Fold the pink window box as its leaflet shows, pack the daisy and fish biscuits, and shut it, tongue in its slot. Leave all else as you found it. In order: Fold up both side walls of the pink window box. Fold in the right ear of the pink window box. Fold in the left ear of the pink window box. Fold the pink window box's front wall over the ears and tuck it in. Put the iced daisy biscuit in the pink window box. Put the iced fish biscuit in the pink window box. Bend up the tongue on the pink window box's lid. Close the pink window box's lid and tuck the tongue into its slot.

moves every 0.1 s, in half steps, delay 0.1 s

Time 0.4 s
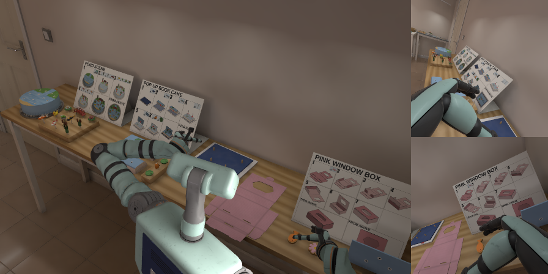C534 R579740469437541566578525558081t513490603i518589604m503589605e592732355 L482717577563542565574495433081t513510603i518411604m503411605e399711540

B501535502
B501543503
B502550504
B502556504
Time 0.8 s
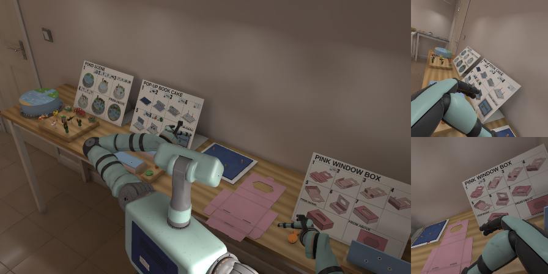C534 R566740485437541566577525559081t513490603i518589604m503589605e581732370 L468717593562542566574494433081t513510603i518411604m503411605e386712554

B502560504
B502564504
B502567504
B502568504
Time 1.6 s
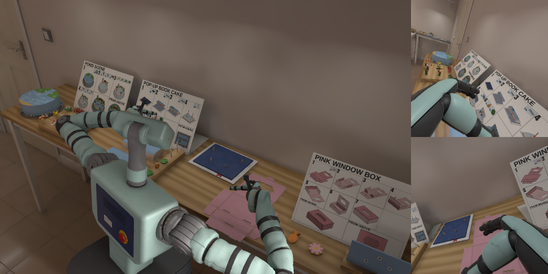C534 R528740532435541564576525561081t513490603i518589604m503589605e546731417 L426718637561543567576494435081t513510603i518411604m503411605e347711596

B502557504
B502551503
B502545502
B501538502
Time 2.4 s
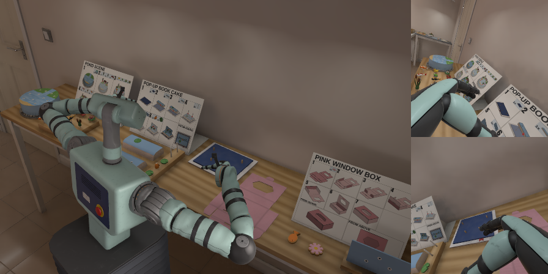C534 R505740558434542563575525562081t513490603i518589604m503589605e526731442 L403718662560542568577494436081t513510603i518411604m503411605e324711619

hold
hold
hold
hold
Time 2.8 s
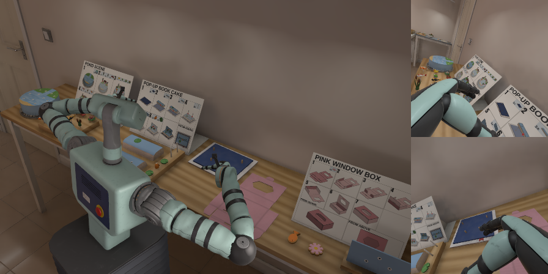C534 R506740558434541563575525562081t513490603i518589604m503589605e525731443 L403717662560543568577494436081t513510603i518411604m503411605e323711619

hold
hold
hold
hold
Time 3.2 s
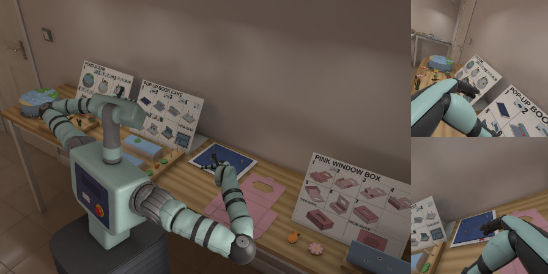C534 R505740558434541563575525562081t513490603i518589604m503589605e525732443 L403718662560543568577494436081t513510603i518411604m503411605e323711619

R498488496e500486500 L498486496e500492500
R496470498e498464498 L496470496e498478500
R496454498e494450498 L496456496e498458498
R498450496e494446498 L496450496e498442496
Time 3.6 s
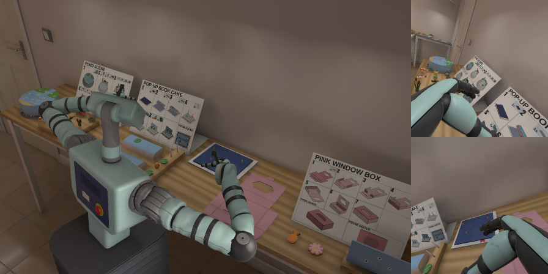C534 R505734558434541563575524562081t513490603i518589604m503589605e525724443 L403712662560542568577494436081t513510603i518411604m503411605e323707619

R498456496e496452500 L498456498e498444496
R500468498e496462500 L500468500e500452496
R504486502e498478502 L502484502e500470500
Re500492502
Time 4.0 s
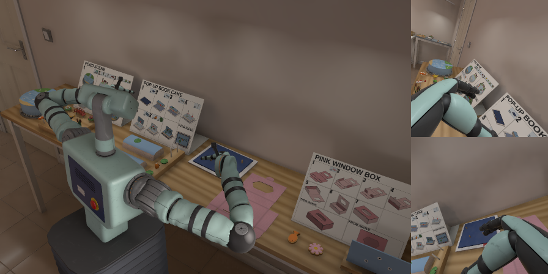C534 R505727558434541563575524562081t513490603i518589604m503589605e524716443 L402705662560542568577494436081t513510603i518411604m503411605e323697619

hold
hold
hold
L498496496
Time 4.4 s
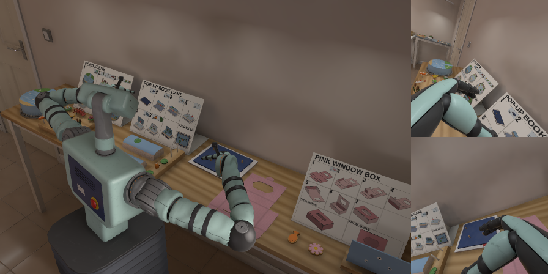C534 R506728558434541563575525562081t513490603i518589604m503589605e524716443 L403705662560543568577494436081t513510603i518411604m503411605e323698619

R496494498502500502500
R492490500503502512500
R486480503507504526500e500504500
R482466505512504545500e498504498
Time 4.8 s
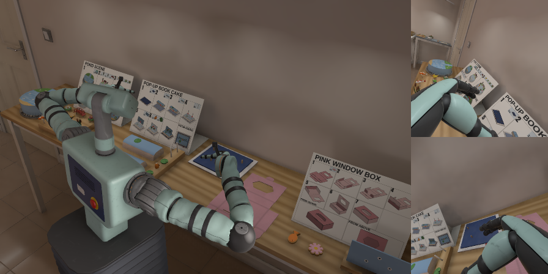C534 R504726559431533565573531561081t513490603i518589604m503589605e524717443 L403705662560543568577494436081t513510603i518411604m503411605e323698619

R480452507517506561500e496512498
R482438507520510579500e496518498
R490428503523510597500e496520498
R504418500524510611500e496520496
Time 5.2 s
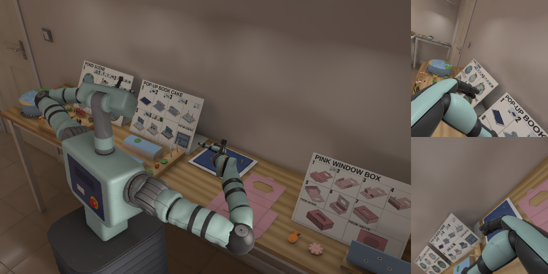C534 R501711561432481571550559564081t513490603i518589604m503590605e523719442 L403705662560543568577494436081t513510603i518411604m503411605e323697619

R526412495525510628500e494524496
R553416487527510642500e490532495
R579430478528510654500
R600452469532508662500
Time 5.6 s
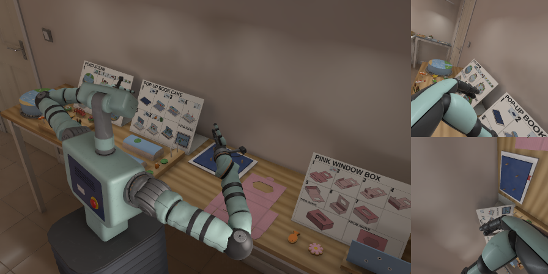C534 R514692558494423564484564575081t513490603i518589604m503590605e521724441 L403705662560543568577494436081t513510603i518411604m503411605e323697619

R616482462537506668500e484540493
R624516457541508670500e484536493
R621552450545512669500e484530491
R609584444549516667500e483532489
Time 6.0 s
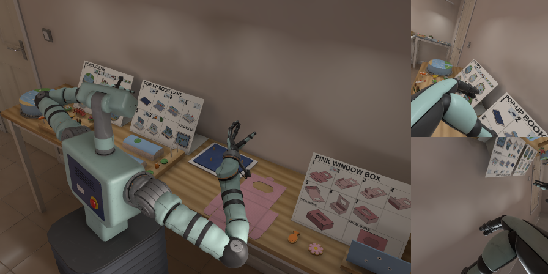C534 R543696549583462542450487586081t513490603i518589604m503590605e518732439 L403705662560543568577494436081t513510603i518411604m503411605e323697619

R587606441552524659500e480532491
R559620441548530649500e480530491
R531626440547536639500e480528491
R509624440542542624500e482526491
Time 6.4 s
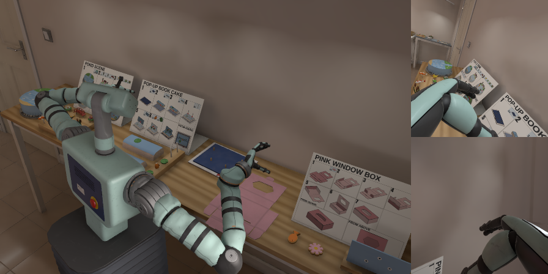C534 R558725535581553527521433571081t513490603i518589604m503590605e513738436 L403705662560543568577494436081t513510603i518411604m503411605e323697619

R491614443534546610500e482522493
R477600447527546598500e484518493
R469584450520544583500e486514493
R464568456512540569500e488514495
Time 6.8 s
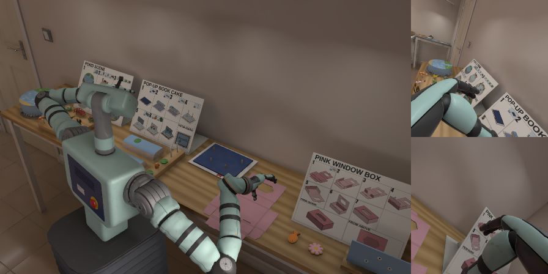C534 R552750524533591524583460539081t513490603i518589604m503590605e509743434 L403705662560543568577494436081t513510603i518411604m503411605e323697619

R466552462507534554500
R472540468506528542500
R477528477502520532500
R485514485501512520500e498502500
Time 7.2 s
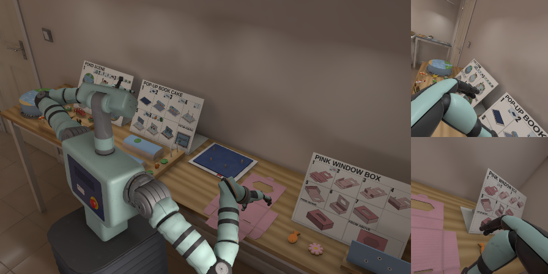C534 R545760517506597525598489519081t513490603i518589604m503590605e506744432 L403705662560543568577494436081t513510603i518411604m503411605e323697619

R492504492500506508500e500504502
hold
hold
R498496498500500500500
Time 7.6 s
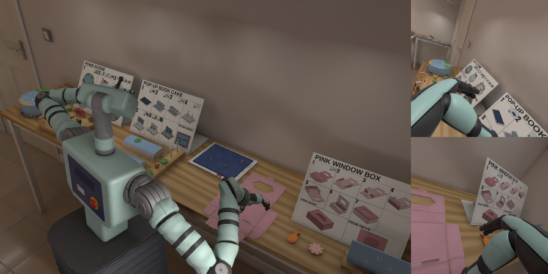C534 R544761517503597525598493516081t513490603i518589604m503590605e506745432 L403705662560543568577494436081t513510603i518411604m503411605e323697619

hold
L498496498500500498500
L496500502498496492500
L492506506497492484500
L489514509493488472500
L487522515490482457500e494536502
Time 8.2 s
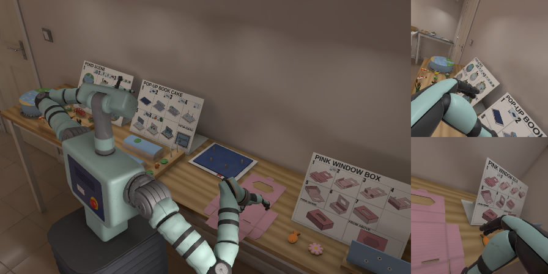C534 R544761516503597525598493516081t513490603i518589604m503590605e506745432 L402706663560540569578488439081t513510603i518411604m503411605e323698619

L485530517487476445500e500556506
Re500498500 L487540519485470435500e502564506
L491552520482466427500e506566504
L499564514478462421500e514576507
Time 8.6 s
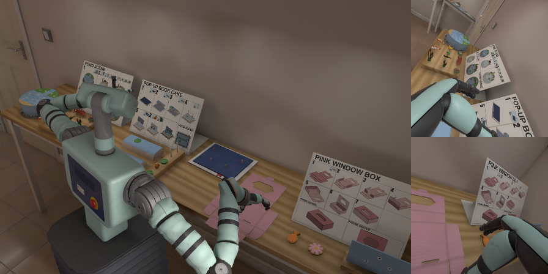C534 R544761517503597525598493516081t513490603i518589604m503590605e506745432 L399714668558519579573445459081t513510603i518411604m503411605e322713620

L514574507474458415500e526586509
L530584500469456410500e536592508
L551592487465454406500e548592509
L572598472459452406500
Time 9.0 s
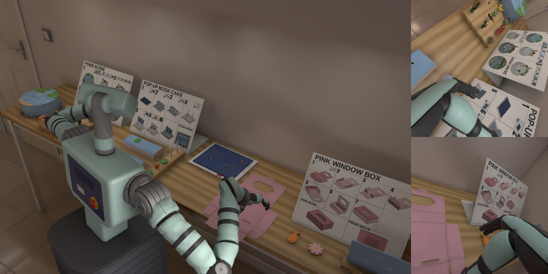C534 R544760517503597525598493516081t513490603i518589604m503590605e506745432 L404732670537505593528404494081t513510603i518411604m503411605e331733622

L593594453453452407500e578590508
R500496498 L616586432449454411500e592580505
L633578411444456417500e604572501
L644564389442460423500e612562498
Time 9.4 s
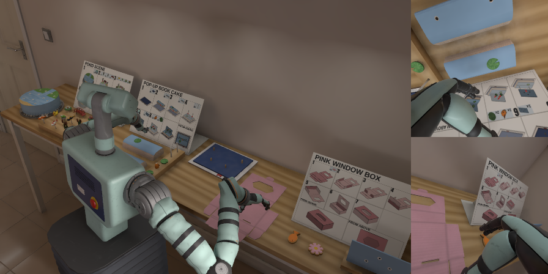C534 R544760517503597525598493516081t513490603i518589604m503590605e506745432 L426754658509524597457413526081t513510603i518411604m503411605e351751623

L649546372440464429500e619550492
L648530354437468435500e621538486
L639514341437474445500e619526482
L623500332438478453500e615514478
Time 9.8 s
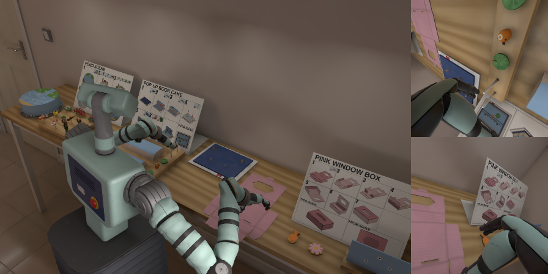C534 R544761516503597525598493516081t513490603i518589604m503590605e506745432 L458765628506562579415462536081t513510603i518411604m503410605e379760620

L605490329440482459500e609504476
L587482334444486465500e600498473
L566480343449488471500e588492471
L548478356455492478500e576488470
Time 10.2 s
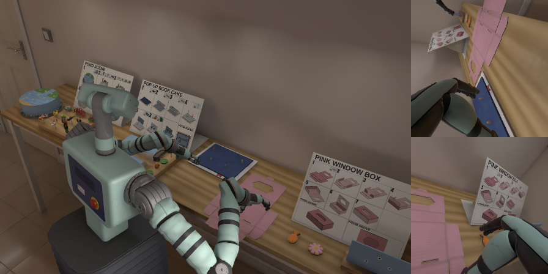C534 R544761516503597525598493516081t513490603i518589604m503590605e506745432 L481763590518586548405503530081t513510603i518411604m503410605e402760614

L533480374461496484500e563486473
L520482395469496488500e551486477
L510484416474498491500e539488480
L505490440480500493500e525492487
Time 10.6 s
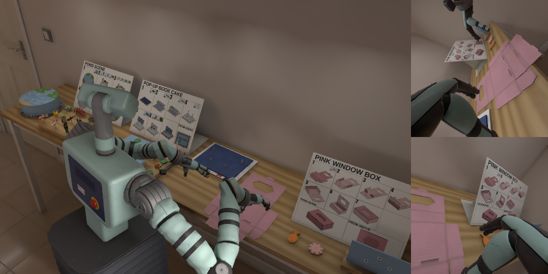C534 R544761516503597525598493516081t513490603i518589604m503590605e506745432 L489760563526593526405520522081t513510603i518411604m503410605e414757608

L502494466488500495500e514494493
L499494486
hold
hold
